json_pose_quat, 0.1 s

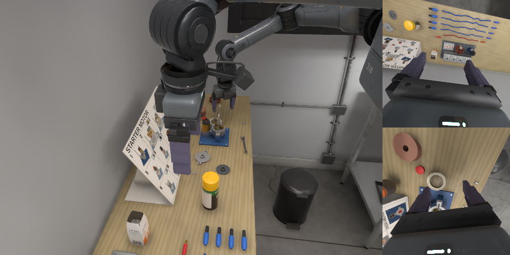R 498 -411 92, 4 -9 -100, -93 -38 0, 77. L 518 322 479, 0 0 -100, 0 100 0, 94. Base. Camera 440 679 797, 15 -78 -60, -98 -17 -3
{"right": {"position": [0.498, -0.411, 0.092], "rotation": [0.028, 0.829, -0.557, 0.041], "gripper": 0.077}, "left": {"position": [0.518, 0.322, 0.479], "rotation": [0.002, 0.000, 1.000, 0.000], "gripper": 0.094}, "base": [0.000, 0.000, 0.000]}

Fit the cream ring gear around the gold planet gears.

{"right": {"position": [0.519, -0.404, 0.083], "rotation": [0.007, 0.792, -0.610, 0.013]}}
